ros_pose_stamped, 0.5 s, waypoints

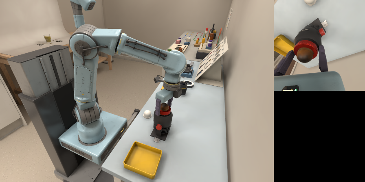R 467 89 135, 0 0 -100, 34 94 0, 72. Camera 567 -453 538, -36 77 -53, 90 43 0
pose: {position: {x: 0.4669, y: 0.0895, z: 0.1351}, orientation: {x: -0.172, y: -0.985, z: 0.002, w: 0.001}}
gripper: {position: 0.0720}

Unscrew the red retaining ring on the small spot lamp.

pose: {position: {x: 0.4894, y: 0.0622, z: 0.1348}, orientation: {x: -0.650, y: -0.760, z: -0.002, w: -0.001}}
